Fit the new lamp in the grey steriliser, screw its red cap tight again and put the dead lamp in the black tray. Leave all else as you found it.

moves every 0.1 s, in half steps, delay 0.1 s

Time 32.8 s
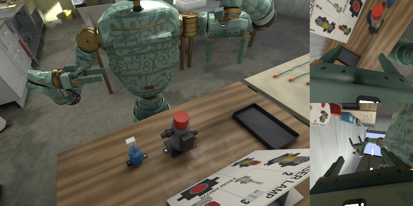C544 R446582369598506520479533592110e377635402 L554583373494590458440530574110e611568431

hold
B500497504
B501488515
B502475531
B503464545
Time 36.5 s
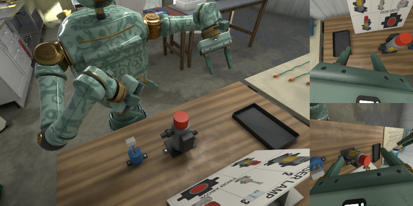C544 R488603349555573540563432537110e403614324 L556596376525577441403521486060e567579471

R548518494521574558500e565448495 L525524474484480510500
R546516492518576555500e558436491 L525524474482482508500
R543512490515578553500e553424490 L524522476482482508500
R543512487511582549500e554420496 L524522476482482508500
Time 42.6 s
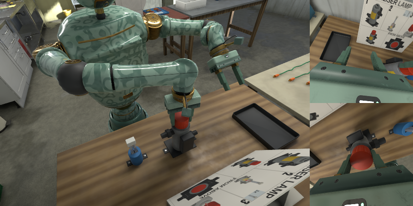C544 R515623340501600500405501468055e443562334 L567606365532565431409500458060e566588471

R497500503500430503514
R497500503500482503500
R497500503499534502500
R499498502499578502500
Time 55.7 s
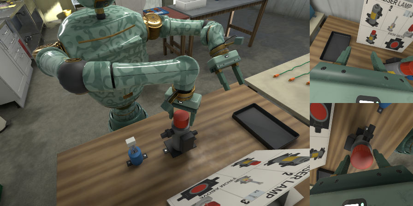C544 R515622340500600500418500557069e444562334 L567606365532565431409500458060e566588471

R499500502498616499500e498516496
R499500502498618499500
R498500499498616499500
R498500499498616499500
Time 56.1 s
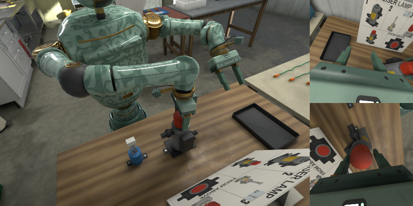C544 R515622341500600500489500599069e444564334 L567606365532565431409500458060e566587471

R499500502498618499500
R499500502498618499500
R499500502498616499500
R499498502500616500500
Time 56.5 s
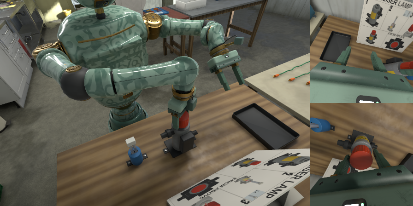C544 R515622340500600500567500574069e443567333 L567606365532565431409500458060e566587471

R499498502500618500500
R500500503498618499500e501522498
R500500500498616499500
R500500500500616500500
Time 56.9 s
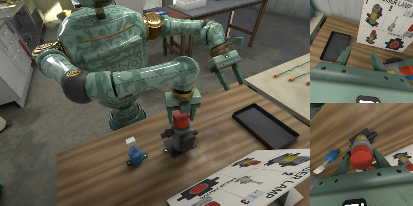C544 R515622341500600500600500499069e443570333 L567606365532565431409500458060e566588471

R499498502500618500500
R500498503497614500500
R499500502497596500500
R499500502500566500460
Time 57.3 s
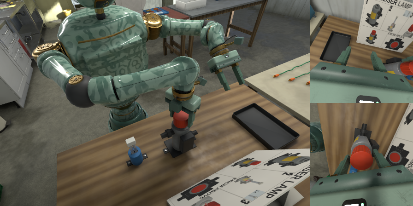C544 R515622341500600500566500425069e444573333 L567606365532565431409500458060e566588471

R498498499500516500460
R499498502500466500460
R499498502502422501490
R497496500502396501490
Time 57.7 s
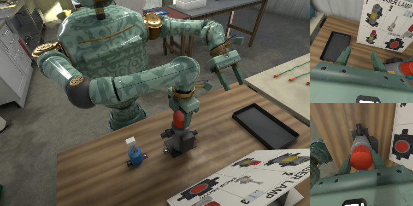C544 R515623340500600500553500415054e444574333 L567606365532565431409500458060e566588471

R497496500502386501490
R497496500502382501500e500486500
R498496499502382501500
R498496499502382504500
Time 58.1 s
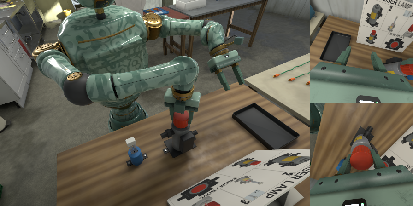C544 R515622341501600500597499477054e443571332 L567606365532565431409500458060e566588471

R498494499502384504500
R501494498502382504500
R501494498500382503500
R501494498500382503500
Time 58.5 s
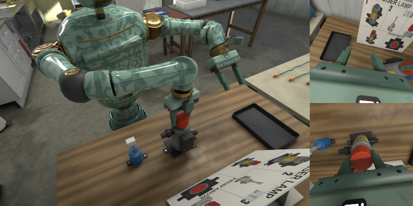C544 R515622341501600500581499558054e443567332 L567606365532565431409500458060e566587471

R501494498500384503500
R501494498500384503500e505488507
R503494500499382502500
R503494500499382502500
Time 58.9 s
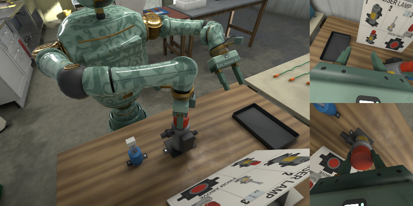C544 R515622340501600501510499599054e443565333 L567606365532565431409500458060e566588471

R503494500500382503500
R503492500500384503500
R502492501500384503500
R502492501500384503500
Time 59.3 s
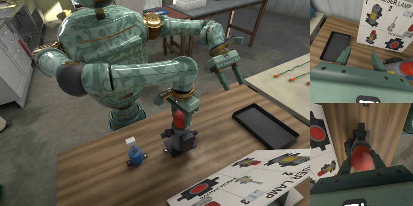C544 R515622340501600500432500573054e443562334 L567606365532565431409500458060e566588471

R502494501500384503500
R500498500502384501500
R499496502502382501500e497498500
R499494502502386501500
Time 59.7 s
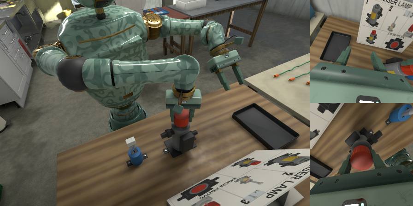C544 R515621340500600500400500498054e444559335 L567606365532565431409500458060e566588471

R499494502502404501500
R499494502500428500500
R499494502500460500500
hold
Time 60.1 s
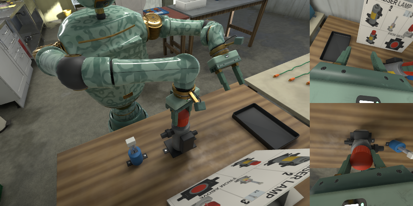C544 R515620340500600500424500435054e444558335 L567606365532565431409500458060e566588471

hold
R500500500
hold
R499496502
R499492502
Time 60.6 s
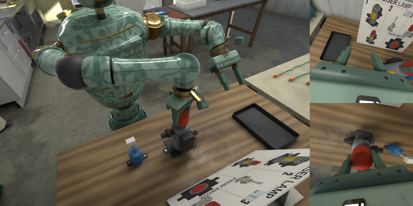C544 R515620340500600500428500430054e444558335 L567606365532565431409500458060e566588471

R500486500
R498480499
R497474500
R497468500
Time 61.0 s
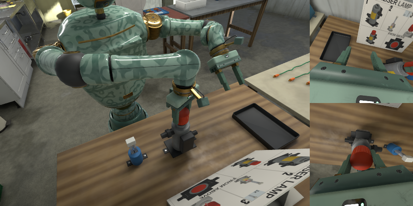C544 R515617340500600500428500430054e444557336 L567606365532565431409500458060e566588471

R488464495498500499500
R473464485494500498500 L497498500
R450466470488500495500 L487500497
R430470458483500496500 L472500492
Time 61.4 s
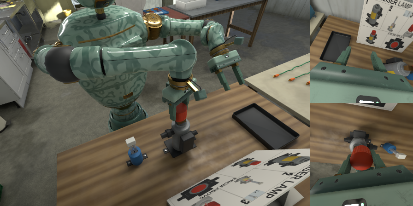C544 R511610338501600497428499430054e440552334 L567606365532565431409500458060e566588471

R409474446478500495500 L449502485
R396476440477500493500 L428504480
R387478435475500492500 L407508476
R387478435474500493500 L396510471
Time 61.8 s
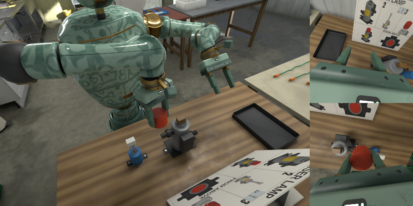C544 R492605327507598481428492431054e421544325 L555607362532565431409500458060e566590465

R388478437472500492500e379482478 L391510470
R386476436472500492500e376490485 L391508470
R385476438472500492500 L390508471
R386478439471500494500 L393508471
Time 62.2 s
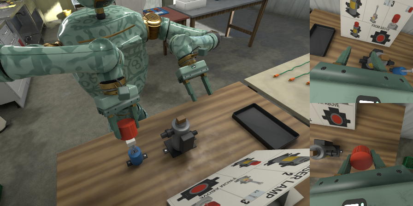C544 R469600314513592462427483433054e395540320 L533609356532565431409500458060e564594446

R385478441471502494500 L403510475502500501500
R385476441474502493500 L416508478
R384476442472500492500 L439506485
R385476446472500492500 L461502490
